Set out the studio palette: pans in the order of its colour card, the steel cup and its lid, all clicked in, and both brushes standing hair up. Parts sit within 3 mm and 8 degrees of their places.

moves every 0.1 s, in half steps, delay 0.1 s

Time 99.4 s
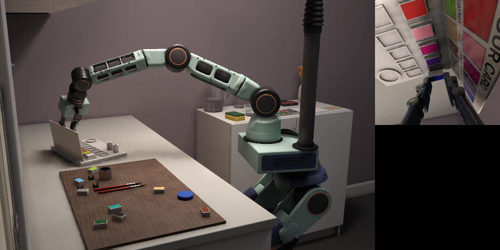C514 R380606641461582543423497436029e492532626

hold
hold
R499510497
R495520496
R494522498
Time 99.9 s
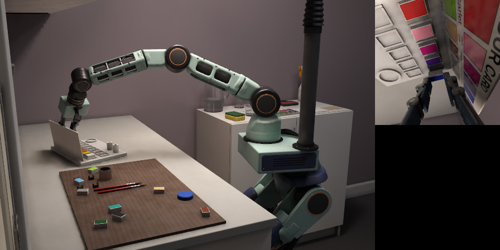C514 R380606641462582543423498436029e491533626

R498516499
R500516500
R500518500
R500524500498500499500e496510509
R500534500
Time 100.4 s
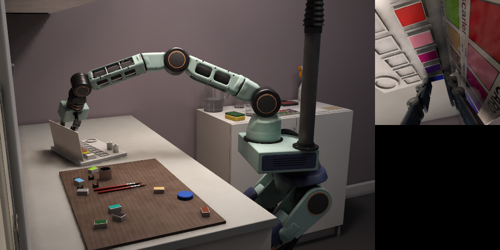C514 R379610640461581544423497436029e490535626

R500542500497500497500
R500548500
R502548501
hold
hold
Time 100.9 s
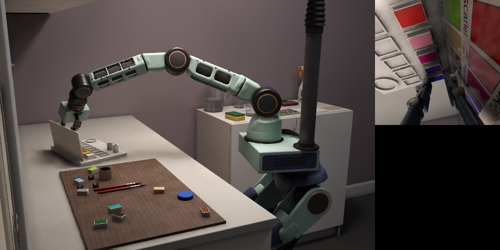C514 R379610640460581544423497436029e490535626

R500522500497500497500
R500500500500500500500
R500496500
hold
hold
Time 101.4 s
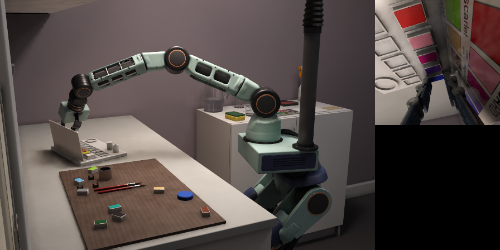C514 R379610640460581544423497436029e491534626

R500494500500500500510
R500494500500500500508
hold
hold
R503492499
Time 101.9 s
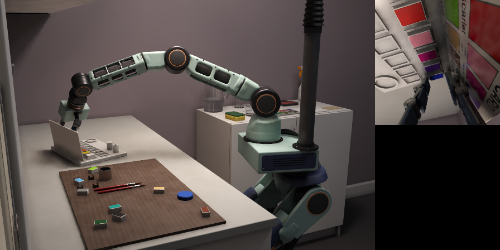C514 R379610640460581544423497436037e491534626

R504472495499500502500
R515460485496508505500
R531466470489520510500
R545480452483532514500
R559488440476544520500
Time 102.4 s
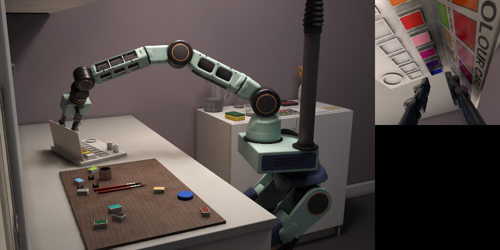C514 R384603636460581543418489444037e496524624

R562496438473550521500
R562498438471552522500
R559502440471554522500
R555500443473554523500
R553502442473556523500
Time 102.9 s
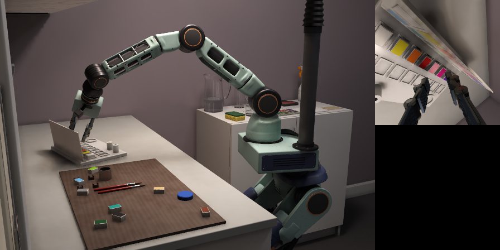C514 R399602621461583541408463487037e504514618

R552500446473554521500
R551502448472554520500e526480481
R548502449472554520500e525482483
R545502446473556521500e522486475
R541500440473556521500
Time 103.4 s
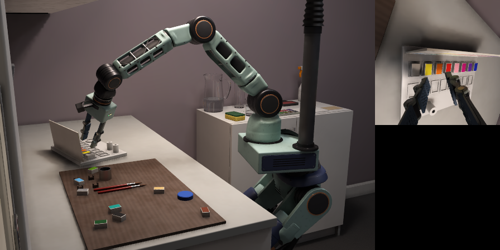C514 R414602605463585538429448548037e514506609

R536502437474556519500
R530502437474556519500
R523502432474556519500
R517500431474556519500
R510502428474556519500
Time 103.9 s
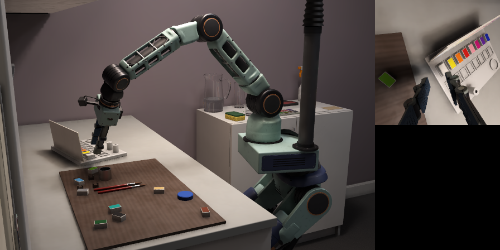C514 R423602587466587535476456586037e517506600

R503502427476556520500
R497502422477556518500
R490502422475556517500
R486504417475556517500
R486504416477556518500
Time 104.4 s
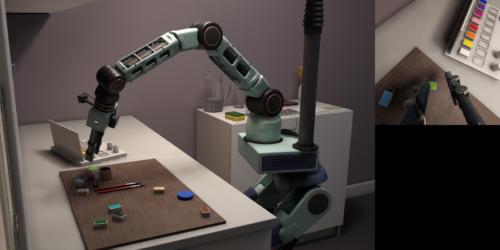C514 R423602568468589533526475593037e515512590

R486506411479554517500
R485508415480548515500
R486512431486534511500
R490518452492520508500
R495518472496510505500
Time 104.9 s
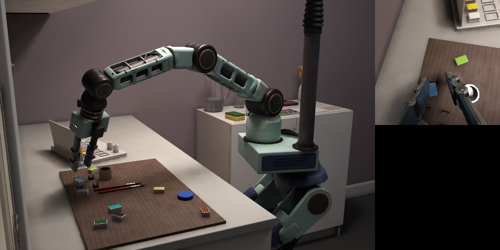C514 R419605545470590531569498573037e509533575

R497508488
hold
hold
hold
R500512500498498499495
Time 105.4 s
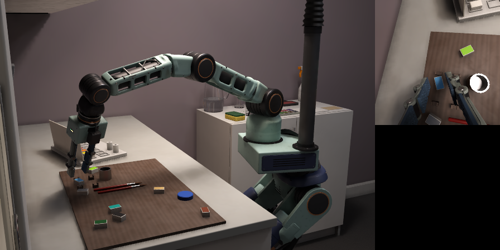C514 R419606542470590531571500571037e509534574

R500524500
R499528502
R502524501
R502512501
hold
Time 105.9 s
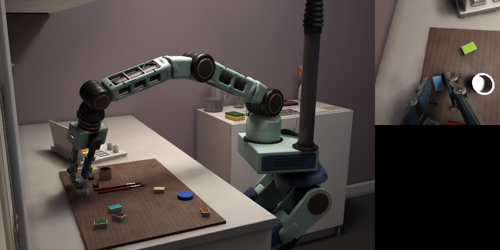C514 R419612542470591530570500571032e509535574

hold
hold
R500500500500500500477
hold
hold
hold
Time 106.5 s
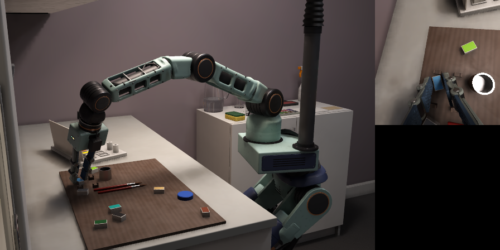C514 R419612542470591530570500571020e509535574

hold
hold
R500490500
R501472503
R504462517498492499500
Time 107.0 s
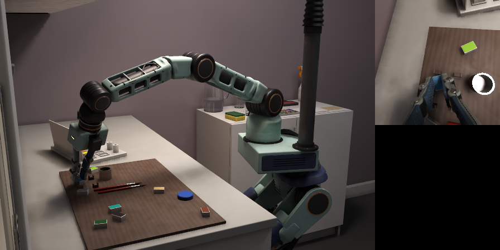C514 R419610542470591530570500571018e509534574

R509466539498482495500
R514474563497468492500
R520482580498456490500
R525486587496448489500e527408599
R524494585495444491500
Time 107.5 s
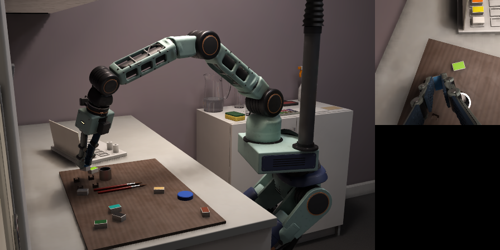C514 R422603557468593519548499588018e516511592

R522498586496442494500
R523498582498442495500
R522498579497442497500
R520498580498442499500
R517498581497442503500
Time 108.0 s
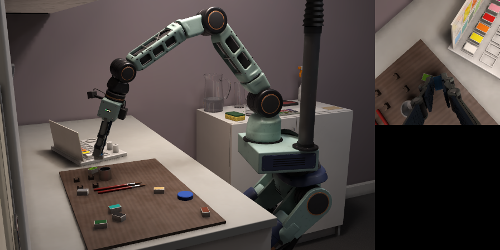C514 R428603577467594500500500600018e522499613

R515498581498442506500
R509498580498448506500
R500498574498456506500
R489502565499462506500
R474506554499466506500
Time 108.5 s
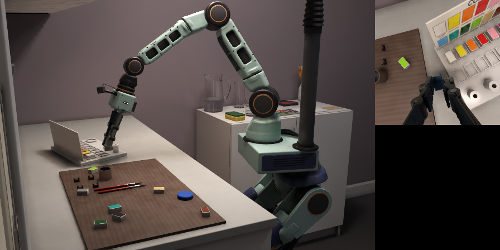C514 R431602599467592480453502588018e527495636

R467512540499474506500
R472520529498486504500
R484518517499494502500
R492510508
hold
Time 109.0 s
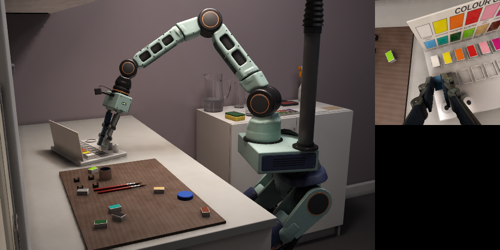C514 R424606609468591473435501576018e521502648

hold
hold
R500510500
R500518500502500501500
R500520500
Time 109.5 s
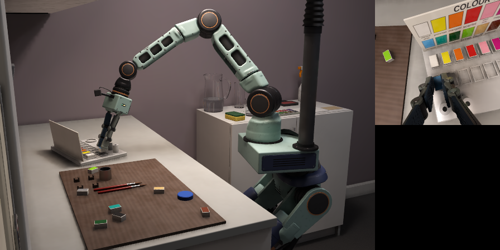C514 R424607609468591473436500576018e521502648

R502516501
R500516500
R500516500
R502520501
R502528501
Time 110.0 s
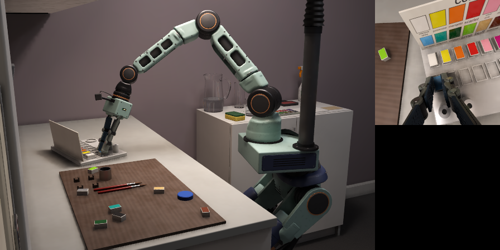C514 R424610609467591473436499576018e519503648

R500534500
R500540500
R500540500
hold
R500536500502500494500
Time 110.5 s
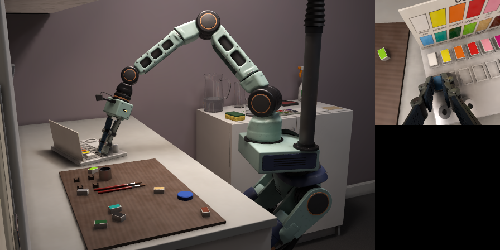C514 R424611609466590473436499577018e519503648

hold
hold
R500516500501500498500
R500500500500500500500
R500496500
